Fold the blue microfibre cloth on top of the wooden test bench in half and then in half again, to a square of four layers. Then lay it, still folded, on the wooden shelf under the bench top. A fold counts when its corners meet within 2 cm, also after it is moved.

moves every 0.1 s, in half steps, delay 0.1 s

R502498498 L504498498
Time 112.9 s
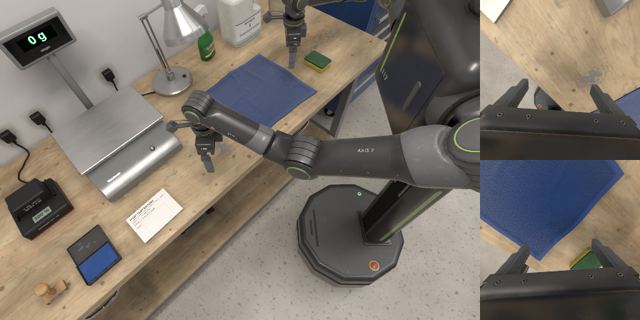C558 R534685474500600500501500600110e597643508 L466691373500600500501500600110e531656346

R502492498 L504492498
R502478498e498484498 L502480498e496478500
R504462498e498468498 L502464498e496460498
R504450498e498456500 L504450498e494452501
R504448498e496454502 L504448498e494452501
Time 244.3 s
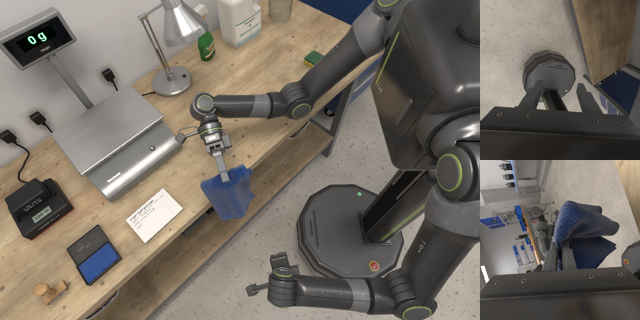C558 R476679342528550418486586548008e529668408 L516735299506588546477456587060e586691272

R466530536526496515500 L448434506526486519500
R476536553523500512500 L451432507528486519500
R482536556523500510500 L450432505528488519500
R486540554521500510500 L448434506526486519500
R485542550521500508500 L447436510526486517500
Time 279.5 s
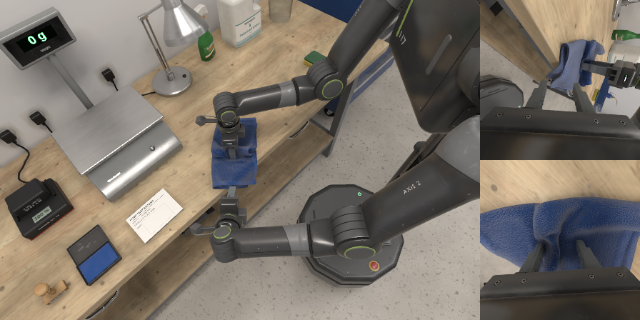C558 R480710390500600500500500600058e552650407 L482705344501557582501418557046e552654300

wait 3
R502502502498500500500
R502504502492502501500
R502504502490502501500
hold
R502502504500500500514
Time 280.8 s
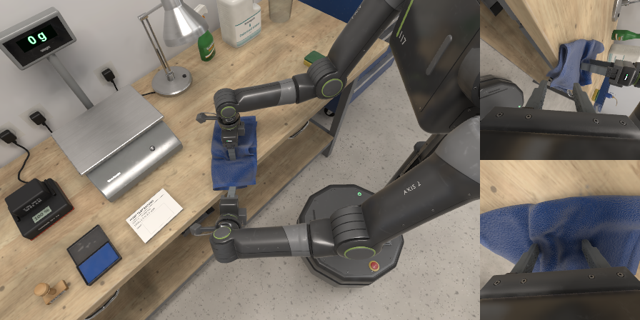C558 R480711391500600495501505600090e552651409 L482705344501557582501418557046e552654300

R503504512
R503504512502500500500
R503504512
hold
hold
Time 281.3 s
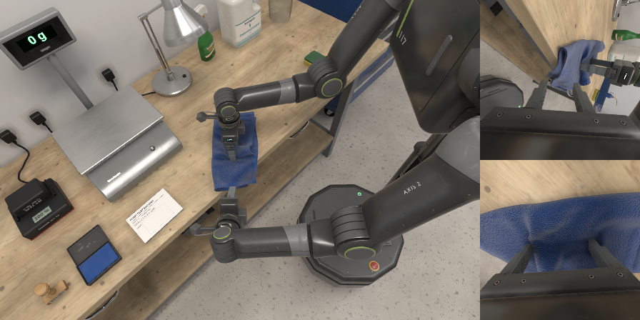C558 R480711393500600496501504600099e552651410 L482705344501557582501418557046e552654300

hold
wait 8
R502476504
R505452506500502500490
R511434509498502504490
R516424514497500506460
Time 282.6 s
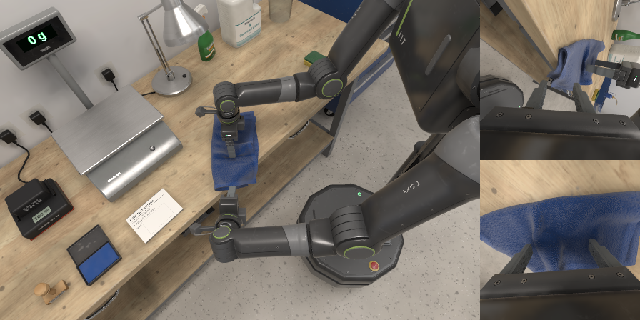C558 R481700394498600496502504600100e554652409 L481705344501557582501418557046e552654300

R520418518495500507500
R520422518495500507500
R515452510
R506484503
hold
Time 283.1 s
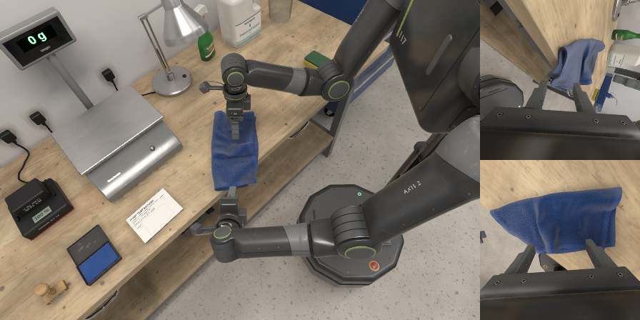C558 R484687397494600493501507600077e557654409 L482705344501557582501418557046e552654300

hold
R502498502
hold
hold
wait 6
R508510497502500484506
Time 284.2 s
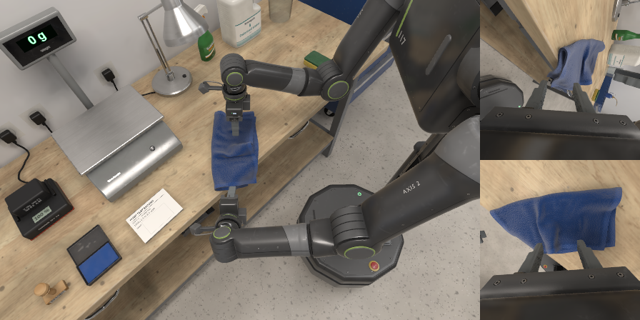C558 R484687397495600493501507600060e557654409 L482705344501557582501418557046e552654300

R511522491503498470500
R511526489504498463500
R515528486504500463500
R520538480505498467500
R523550475505498473500
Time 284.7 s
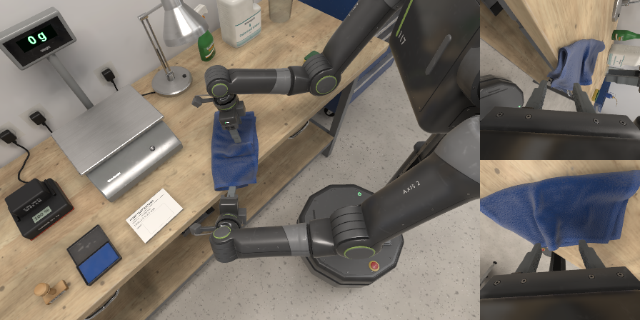C558 R487694393524597497502503600066e545647410 L481705344501557582501418557046e552654300

R522550480504498481500
R517544488503498490500
R512540497
R508534499
R506520501
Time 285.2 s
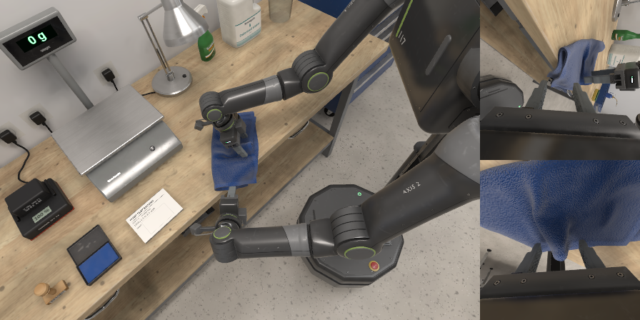C558 R491707389536593500500500600066e541644409 L482705344501557582501418557046e553654300

R504506502
hold
hold
hold
R504500502
hold
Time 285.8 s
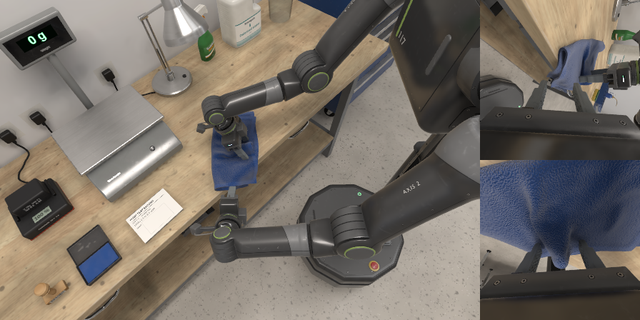C558 R491709389536593500500500600066e542644409 L482705344501557582501418557046e553654300

R504502502
R504502502500500500508
hold
hold
R504500504
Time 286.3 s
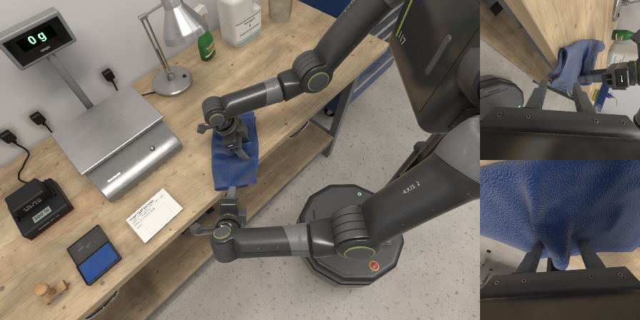C558 R491710389536593500500500600066e541644409 L482705344501557582501418557046e553654300

R504502504
hold
R504500502500500500508
R506502503
R510502503500500500509
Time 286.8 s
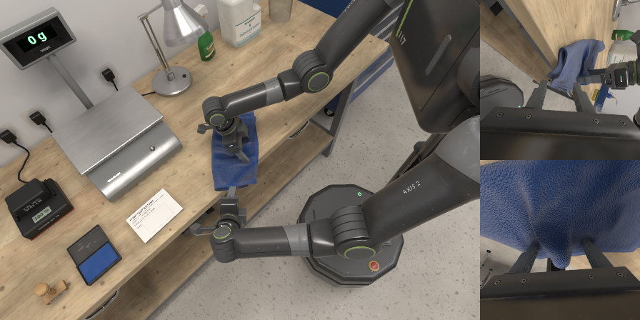C558 R492710389536593500501500600088e542644409 L482705344501557582501418557046e553654300

R510500503
R512500503500500500508
R512500503
R512500503
R513500505
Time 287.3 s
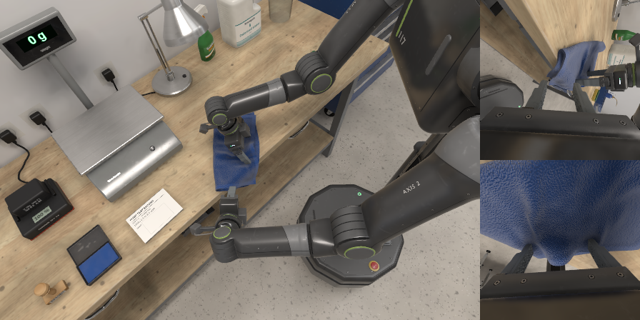C558 R494710390535593500501500600098e544646409 L482705344501557582501418557046e553654300

R513500505
R510500503
hold
hold
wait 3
L488482523494500501500
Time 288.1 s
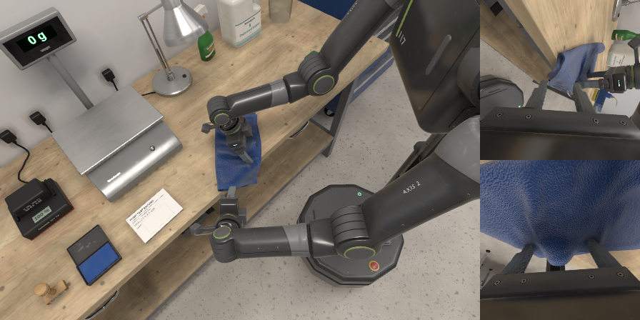C558 R495710390536593500501500600098e546647408 L482705344501557582501418557046e553654300

L476466543488500499500
L472466555486500500500
L476476557488500499500
L480492558490500501500
L486508556492500501500
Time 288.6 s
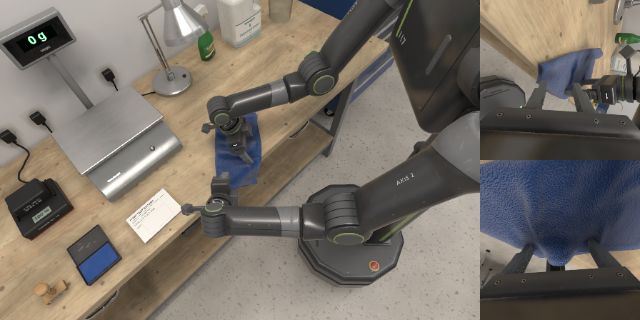C558 R495710390536593500501500600098e546647408 L475699356501565576500424565046e547652310

L492516537
L498520514
L502516502
L502510500
L498504500
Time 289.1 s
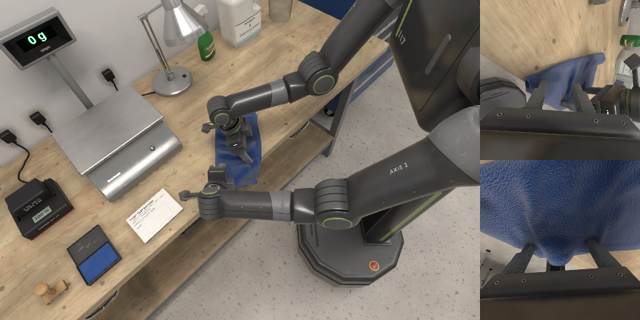C558 R495710390536593500501500600098e546647408 L473704362501567574501426567046e544650314

L494500501
L488498501
L486496502
L486498500
L488498499
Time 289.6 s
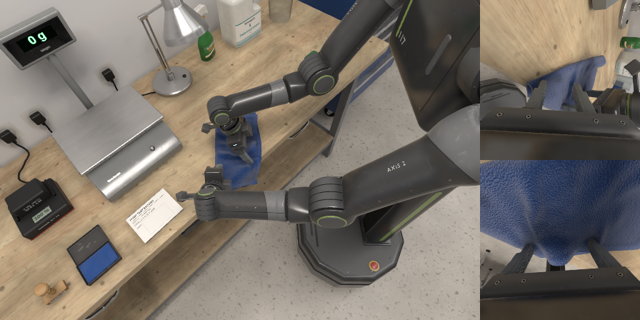C558 R495710390536593500501500600098e546647408 L469704362501567574500426567046e540647314

L494498501
hold
hold
hold
hold
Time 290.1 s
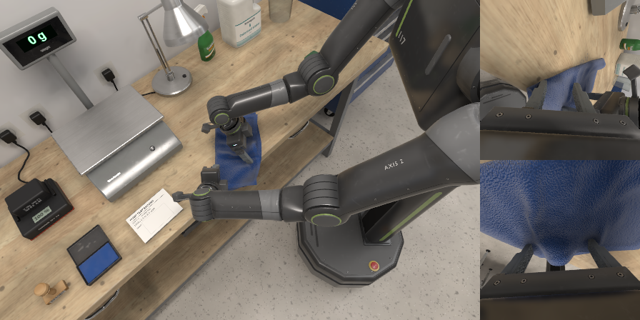C558 R495710390536593500501500600098e546647408 L468704362501567574501426567046e538646314

L504496502
hold
hold
hold
hold
hold
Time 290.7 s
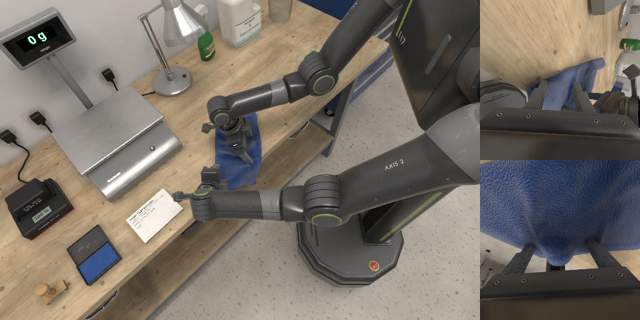C558 R495710390536593500501500600098e546647408 L468704362501567574501426567046e538646314

hold
hold
hold
hold
L508488501
L514480500
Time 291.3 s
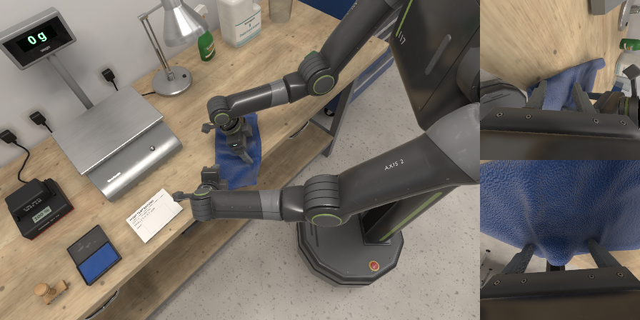C558 R495710390536593500501500600098e546647408 L469702362501567574501426567046e539646314

L528484499
L538496498
L528508499
L512516501
L502514502
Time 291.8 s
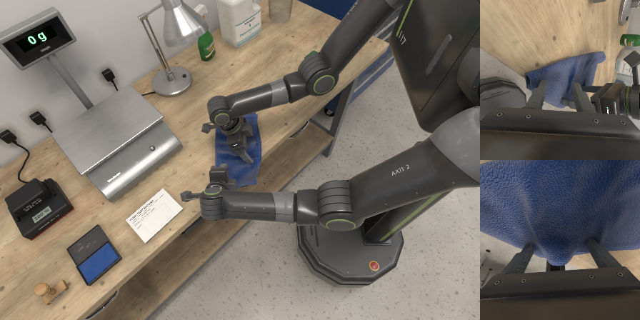C558 R495710390536593500501500600098e546647408 L475703362501567574501426567046e546651314

L500508502
L496502502
L494500501
L488498501
L486498502
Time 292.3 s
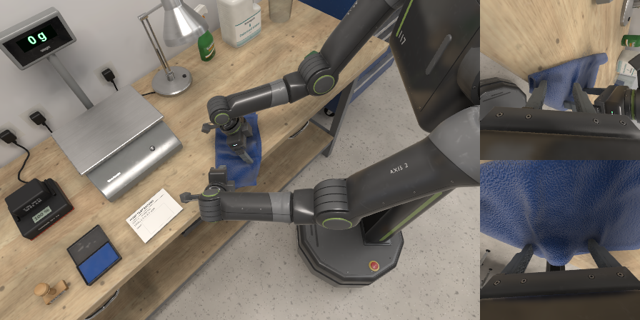C558 R495710390536593500501500600098e546647408 L473705362501567574501426567046e543649314

L484496500
L488498499
L494498501
hold
hold
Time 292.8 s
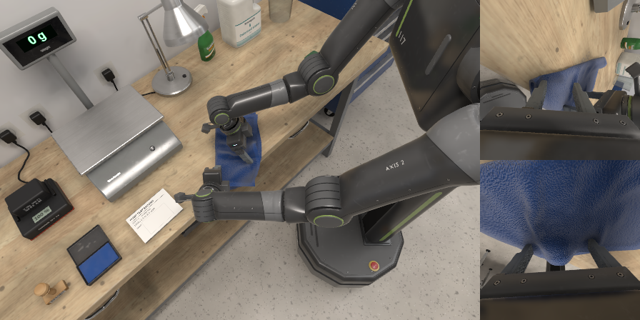C558 R495710390536593500501500600098e546647408 L469705362501567574501426567046e539647314

hold
hold
hold
hold
hold
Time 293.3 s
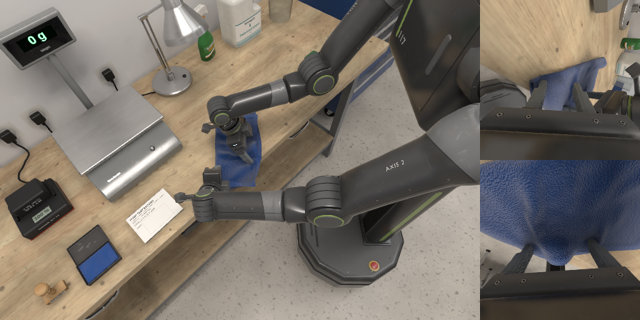C558 R495710390536593500501500600098e546647408 L469705362501567574500426567046e539647314

hold
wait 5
R498478504498502502500 L502482498
R493456509494502505490 L505470493
R488450519487504513490 L520478476504498502500
R485452528482504522462 L534496458508498501500
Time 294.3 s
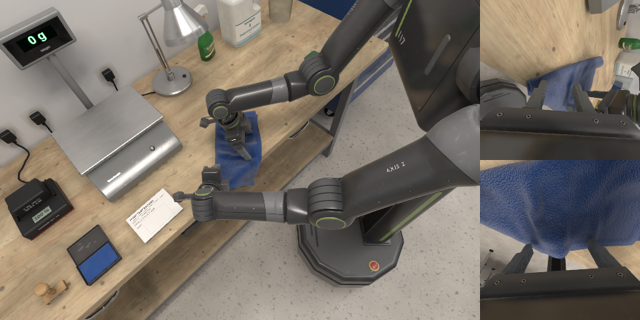C558 R492702393529595493503507600091e548649411 L472701358500565576500424565046e543649312

R486454534479504524500 L541508449510500501500
R484456536477506525500 L541512449510502501500
R484462534474506523500 L541514449512500499500
R483464532472504523500 L537514452510500499500
R489466527470502521500 L523508469506500501500
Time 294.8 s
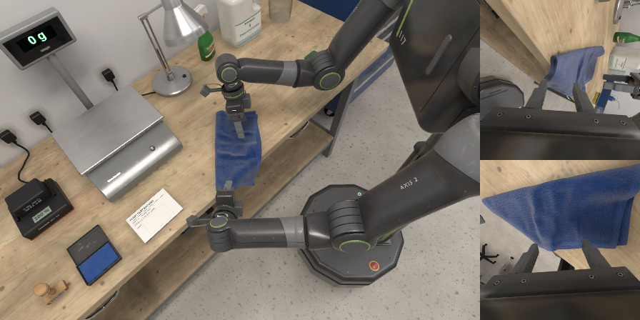C558 R488692401508596472503528596063e555655424 L481704345500559581500419559046e552654301

R494470523472502517500
R498482514483502510500
R501494506
hold
hold
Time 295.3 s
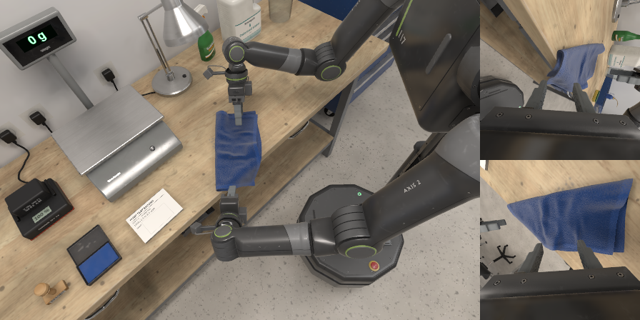C558 R487688404500591459501541591060e558657432 L482705344500558582501418558046e553654300

L504498500
hold
R504498502
hold
hold
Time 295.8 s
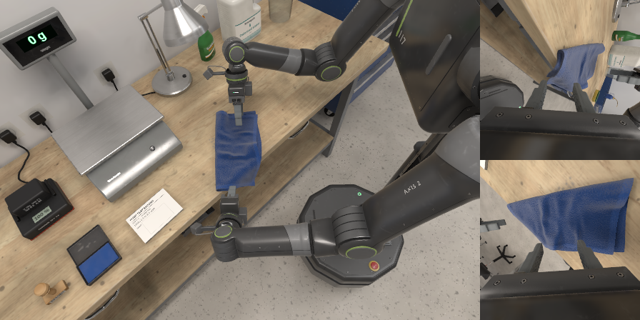C558 R487688404500591459501541591060e558657432 L482705344500558582501418558046e553654300

hold
hold
hold
R527504493487506505500 L503512510508492501540
R553508486473512511500 L506526519516482500540
R563508487467514514500 L511532523518478502540
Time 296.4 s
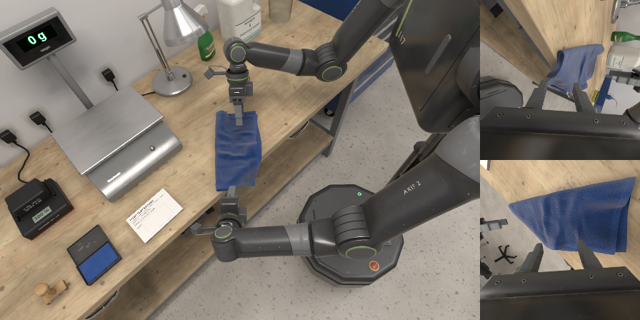C558 R490689403496588453503547588060e567660434 L482707345496554584498416554046e555655300

R563506487467516514500 L509530523519478504540
R561508485469516513500 L505528528520478502540
R559508484469514513500 L499526528520478502533
R557508486467514514500 L497520526512486503500
R559508488467516514500 L497510528506496501500
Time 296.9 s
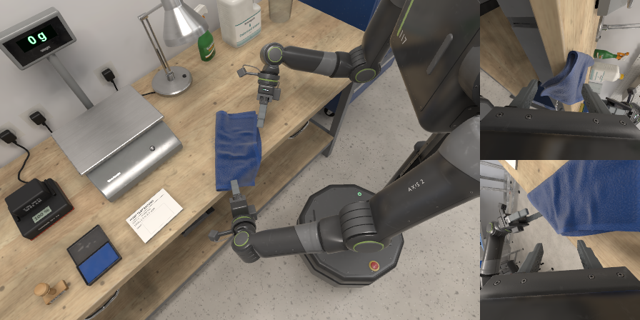C558 R507691399477569432506571570060e595665437 L483715352478538590491407537086e558657305

R561508487469516513500 L495502531
R557506488471514511500 L495500531
R536502494483508506500 L495500531502500500500
R512500499494502503500 L493500531
L491500531502500502500
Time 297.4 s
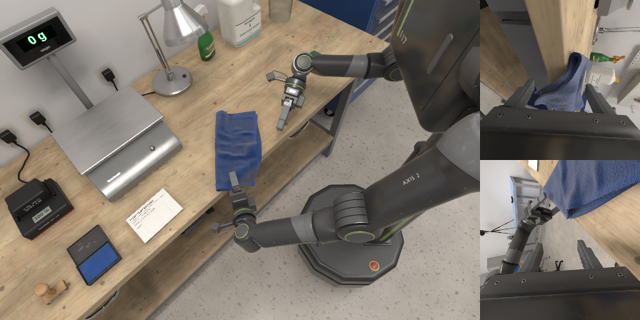C558 R520692396463549421506586551060e613664435 L481716362477535591491406534090e553655310

L493500529
L498498516
hold
hold
hold
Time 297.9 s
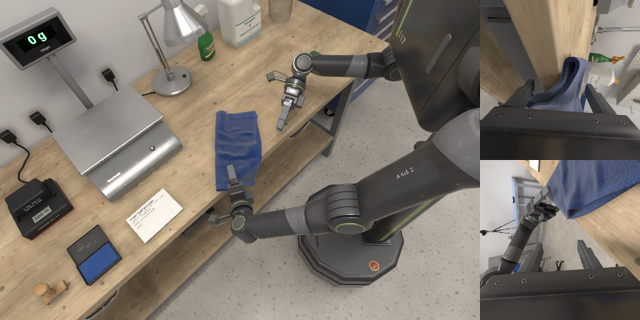C558 R519693396463549421506586551060e613664436 L480716366477534591492406533090e551654312

L502498500
hold
R500500498
hold
R502500498
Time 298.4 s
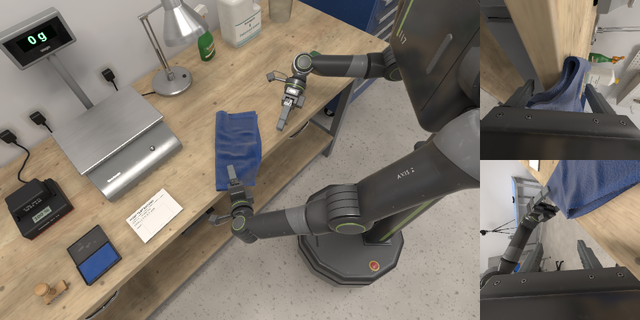C558 R519693396463550421506586551060e612664435 L479717366477535591491406533090e551654312

hold
hold
hold
L504490498500498500500
L506482495
L511482491
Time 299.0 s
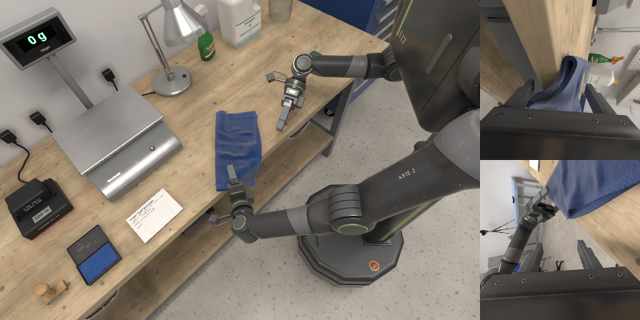C558 R519693396463550421506586551060e612664435 L480714365476535591491406533090e554656312

L513486489
L515488486
L513488487
L513486489
L513484491
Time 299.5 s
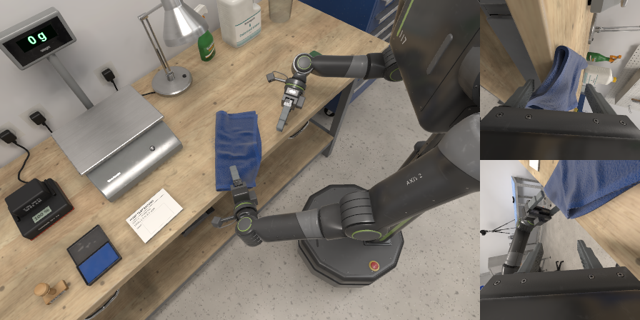C558 R519693396463550421506586551060e612664435 L483712362476535591491406534090e561659310

L511482491
L509482491502500500500
L507482493
L507480493
L507480493
